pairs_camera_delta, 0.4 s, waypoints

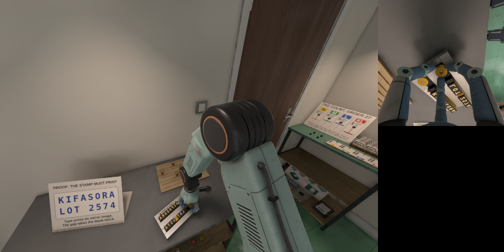R 5 408 652, 0 86 51, -38 48 -79, 29, tips 0 -22 146, 19 11 147, -20 11 146. Base. Camera 726, 0 -85 -52

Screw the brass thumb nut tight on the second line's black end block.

position x=+0 y=+0 z=+0 rotation rx=+0.0 ry=+0.0 rz=+0.1 grip=-9 thumb thumb_x=+0 thumb_y=+4 thumb_z=+0 index index_x=-4 index_y=-3 index_z=+0 middle middle_x=+4 middle_y=-2 middle_z=+0 | base forward=+0 left=+0 turn_left=+0.0
